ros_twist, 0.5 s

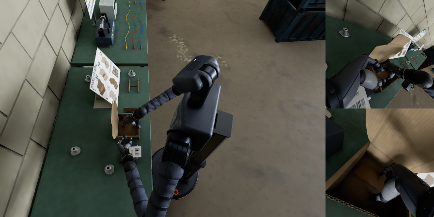R 450 -44 20, 0 0 -100, 94 35 0, 43, tips 15 7 125, 15 87 126, 6 44 69, -10 41 61, -22 40 56. L 379 101 169, -3 -94 -35, -98 -5 20, 20, tips 15 -29 124, 24 -64 125, 7 -64 125, -10 -40 66, -21 -39 60. Base. Camera 98 477 1284, 10 -51 -85, -95 -30 7

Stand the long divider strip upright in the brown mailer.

right_twist: {linear: {x: 0.009, y: -0.001, z: 0.000}, angular: {x: 0.00, y: 0.00, z: -0.03}}
right_gripper: {position: 0.039}
right_thumb: {thumb_x: 0.001, thumb_y: 0.004, thumb_z: -0.019}
right_index: {index_x: 0.000, index_y: -0.004, index_z: -0.020}
right_middle: {middle_x: 0.000, middle_y: 0.000, middle_z: 0.012}
right_ring: {ring_x: 0.000, ring_y: -0.002, ring_z: 0.013}
right_little: {little_x: -0.001, little_y: -0.002, little_z: 0.008}
left_twist: {linear: {x: 0.000, y: 0.000, z: 0.000}, angular: {x: 0.00, y: 0.00, z: 0.00}}
left_gripper: {position: 0.020}
left_thumb: {thumb_x: 0.000, thumb_y: 0.000, thumb_z: 0.000}
left_index: {index_x: 0.000, index_y: 0.000, index_z: 0.000}
left_middle: {middle_x: 0.000, middle_y: 0.000, middle_z: 0.000}
left_ring: {ring_x: 0.000, ring_y: 0.000, ring_z: 0.000}
left_little: {little_x: 0.000, little_y: 0.000, little_z: 0.000}
cmd_vel: {linear: {x: 0.000, y: 0.000}, angular: {z: 0.000}}
